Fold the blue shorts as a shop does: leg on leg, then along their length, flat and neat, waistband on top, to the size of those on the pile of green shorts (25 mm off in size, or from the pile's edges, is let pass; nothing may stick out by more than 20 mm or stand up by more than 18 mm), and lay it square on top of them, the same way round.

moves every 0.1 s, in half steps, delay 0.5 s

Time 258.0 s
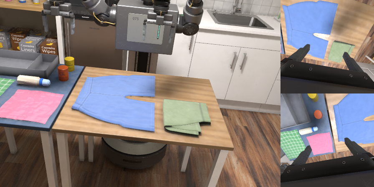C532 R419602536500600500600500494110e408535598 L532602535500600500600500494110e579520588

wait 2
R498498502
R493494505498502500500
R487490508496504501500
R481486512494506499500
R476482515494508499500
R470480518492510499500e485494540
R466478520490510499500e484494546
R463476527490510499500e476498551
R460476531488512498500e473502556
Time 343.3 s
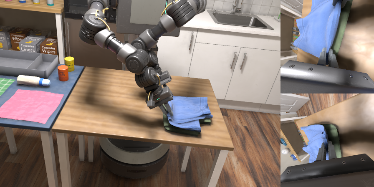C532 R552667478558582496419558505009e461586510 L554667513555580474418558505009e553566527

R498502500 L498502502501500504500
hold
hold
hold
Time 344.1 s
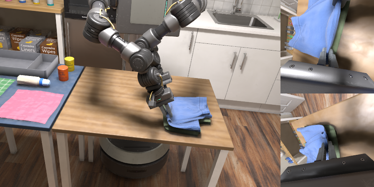C532 R551669478552586497415552505009e466585510 L553669513548584474414551505009e558565525

R498496500501500510534 L498496502501500510534
R498496500502500512500 L498498500500500512500
R498496500502500514520 L498496500500500512519
R498496502500500512500 L498496500502500512500
R498496500499500510515 L498496500501500510515
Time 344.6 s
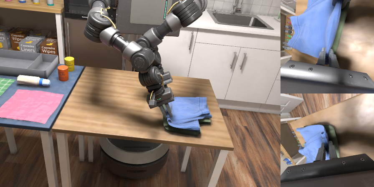C532 R551669478548588497412548505026e468583510 L553669513545586475412547506026e561564524

R496496501501500510500 L498496500501500510500
R498496500501500510504 L496496501501500510504
R498492500501500510500 L498492500501500510500
R498486500501500510500 L498486500499500510500
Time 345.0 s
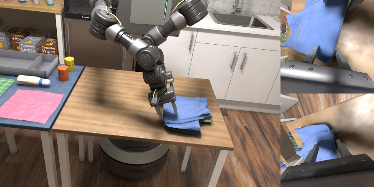C532 R550668478540592498409540505060e473580510 L552668513537589475409540506060e566561523

R496476502499500510500 L496476501499500510500
R494468503499500510500 L496466501501500510500
R494458501502500512500 L494458501502500512500
R496454501502500514500 L494454501502500514500
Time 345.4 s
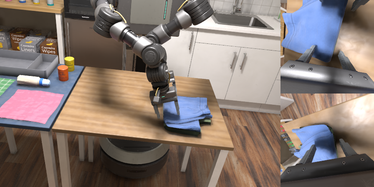C532 R550667478534594498406534506078e478578511 L552667513531592476406533506078e571560522

R496454501500500516500 L496456501502500514500
R496460501500500514500 L498462500500500512500
R498476500501500508500 L498476500499500508500
R498492500
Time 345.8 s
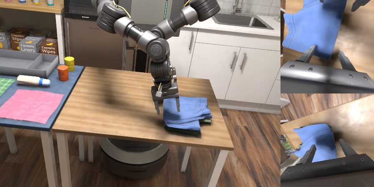C532 R549661478526596498404527506078e481572511 L551660513524594476404526506078e578554522

R498500500
hold
R498500500
R490496503500500502500 L506498501502494502500
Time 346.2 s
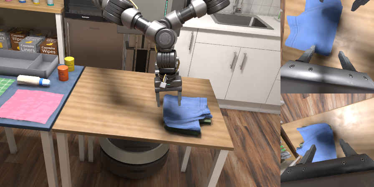C532 R548653478518598499402518506078e487565513 L551653513516596476402518506078e585547523

R482492504500500502503 L512496498502490504503
R474490503500500502500 L514494496501488504500
R472490504500500502505 L514494496501488504500
R470490504500500502500 L516494496501486504500
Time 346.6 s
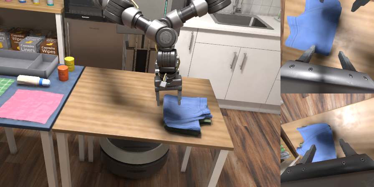C532 R548653478518598499402518506078e487565513 L550653513515596476402517506078e586547523

R467488506501500504503 L518494496501484504500e521488503
R465486507 L520492497502482504500e523490503
R461486507501500504503 L522492497503480506504e531492504
R455486508501500504500e463476497 L524492495503478506500e537496503
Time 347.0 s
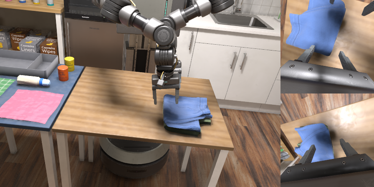C532 R543651479516599499401516506083e483563512 L553652512515596478401515499081e590547523

R453484510501500504503 L526492495501478506500
R449482511501500504500 L528490494501476508500
R445482513501500506504 L530490494503474508504
R439482512501500506500 L533490492503470508500
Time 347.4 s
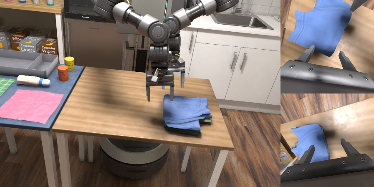C532 R536648480514599499401514506089e476560511 L557650511514597481402511486085e595545523

R437484514501500504500 L535492492503468510500
R433484515501500504500 L535494493503468510500
R432482517501500504503 L537496493503468510504
R430482519 L539498493503466508500
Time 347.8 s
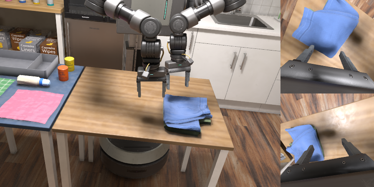C532 R525645482511599499401511506096e466555510 L563648510512598485405507469089e604545525

R430482519501500504500 L539498493503466508500
R428482521 L539498493503464506500
R428484523502500504504 L539500493502464504504
R430484523e440480518 L539500493501464504500e532500514
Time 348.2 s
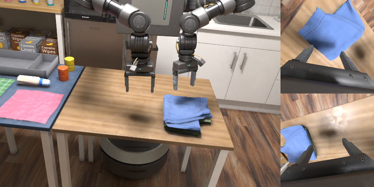C532 R511641485508600499400508506099e454552511 L570647508508599490415501448093e615545527

R432484523501500504500 L539500493501466504500
R433486525 L539498493502466504500
R439488524501500504503 L537500493502468504503
R440488522 L535500493502470504500
